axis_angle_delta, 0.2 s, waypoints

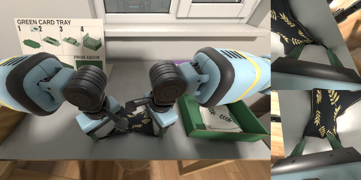R 416 -70 793, 1 0 -100, 91 42 0, 74. L 395 100 793, 0 0 -100, -67 74 0, 79. Base. Head 0 46. Camera 238 0 1152, 70 0 -71, 0 -100 0

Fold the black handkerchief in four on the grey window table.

right position: -0.1 -0.4 -1.4; rotation: -0.06 0.09 -0.99 6.0; gripper: 7.9
left position: 1.0 0.6 -1.3; rotation: 0.05 0.08 1.00 7.8; gripper: 8.1
base: 0.0 0.0 0.0
head: 0.0 -0.6
